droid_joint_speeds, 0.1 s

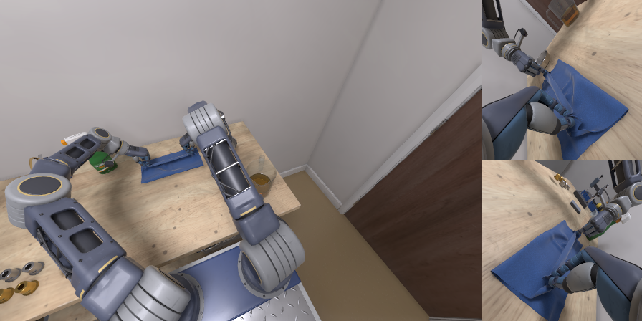R joints -11 59 -19 67 59 69 -119, 796 -19 47, 0 0 -100, -1 100 0, 0, tips 13 31 105, 14 42 105, 5 38 53, -8 36 47. L joints 39 74 59 61 -20 68 -90, 794 189 47, 1 0 -100, -1 100 0, 0, tips 12 -30 105, 14 -42 105, 5 -38 53, -8 -36 47. Torso joints 592. Camera 135 -29 680, 61 -25 -75, -38 -92 0

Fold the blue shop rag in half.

[0.03, 0.26, -0.02, -0.36, 0.04, 0.05, 0.10, 1.00, 0.000, 0.000, 0.000, 0.000, 0.000, 0.000, 0.000, 0.000, 0.000, 0.000, 0.000, 0.000, -0.12, 0.16, -0.03, -0.29, -0.02, 0.04, -0.08, 1.00, 0.000, 0.000, 0.000, 0.000, 0.000, 0.000, 0.000, 0.000, 0.000, 0.000, 0.000, 0.000, 0.000]
